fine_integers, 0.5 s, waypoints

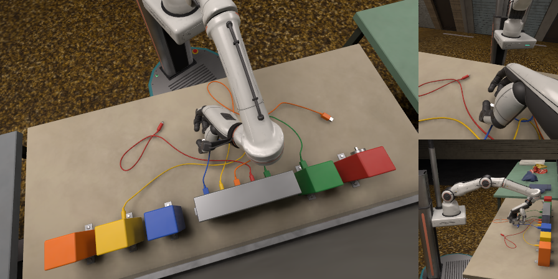R 588 -295 862, -18 -47 -86, -90 44 -5, 14, tips 25 41 155, 24 92 157, 9 61 106, -14 57 94, -30 55 84. Base. Camera 815 -380 1510, -29 16 -94, 60 80 -4
58845,-29544,86219,14015,-22894,4400,1423,2456,4137,15486,2448,9240,15652,911,6140,10584,-1381,5686,9370,-3006,5529,8443,0,0,0

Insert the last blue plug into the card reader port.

58797,-29694,82159,14037,-22884,4409,1415,2497,4044,15427,2455,9273,15622,906,6141,10596,-1387,5676,9371,-2964,5533,8441,-7,8,2
